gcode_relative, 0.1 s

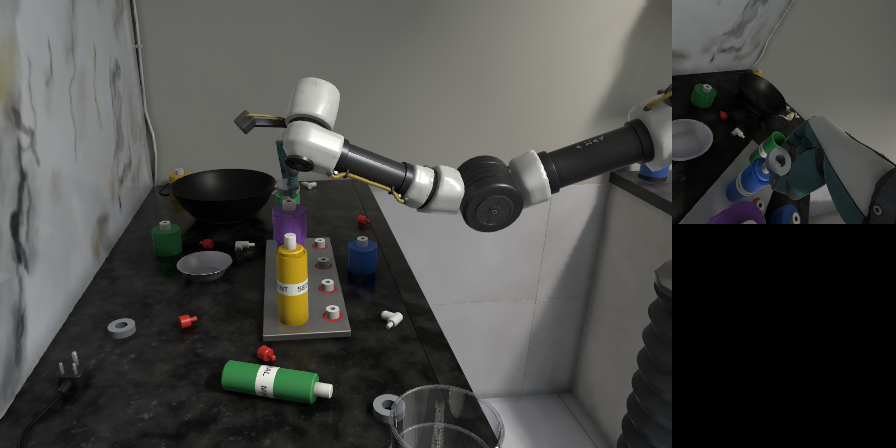R 494 -639 190, -7 -24 -97, -23 -94 25, 24, tips 15 20 124, 15 72 126, 6 44 64, -10 43 57, -22 41 52. Base. Camera 904 256 503, -46 -81 -37, -87 50 0

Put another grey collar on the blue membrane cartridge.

G91 G1 X0.6 Y0.9 Z-2.1 A0.0 B0.0 C0.0 S9.0
